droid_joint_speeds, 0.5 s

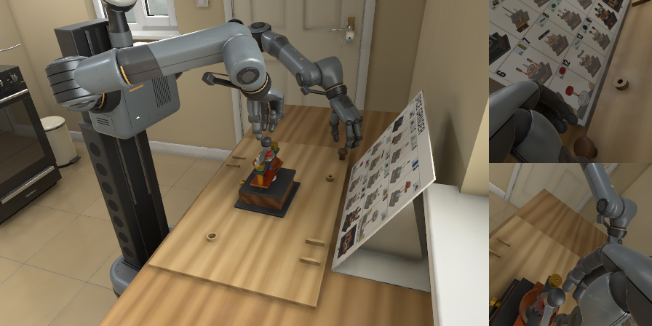R joints 103 59 -82 77 140 -76 -56, 608 -102 227, 0 0 -100, -8 100 0, 29, tips 17 24 124, 26 69 125, 6 69 125, -13 40 67. L joints 83 63 -84 86 90 -44 14, 715 193 76, 0 0 -100, -87 49 0, 41, tips 16 -18 124, 26 -76 125, 6 -76 125, -13 -40 66. Torso joints 585. Base. Camera 1003 -778 610, -48 71 -52, 85 53 -7

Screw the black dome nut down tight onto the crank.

[-0.04, -0.59, 0.20, -0.76, -0.02, -0.89, -1.01, 0.70, 0.000, 0.000, 0.000, 0.000, 0.000, 0.000, 0.000, 0.000, 0.000, 0.000, 0.000, 0.000, 0.00, 0.00, 0.00, 0.00, 0.00, 0.00, 0.00, 0.57, 0.000, 0.000, 0.000, 0.000, 0.000, 0.000, 0.000, 0.000, 0.000, 0.000, 0.000, 0.000, -0.001, 0.000, 0.000, 0.000]
